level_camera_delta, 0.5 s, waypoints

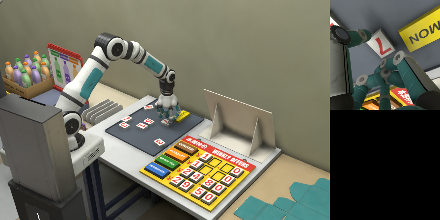R -23 1129 1765, 0 100 0, 78 0 -62, 52, tips 0 -49 147, -14 4 117, 16 22 147, -16 21 147, 20 7 91. Base. Camera 1173, -2 52 85, 100 4 0

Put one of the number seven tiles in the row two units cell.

R501522500500500500499t500500500i497502496m500500500r500500500l500499502 B500500500
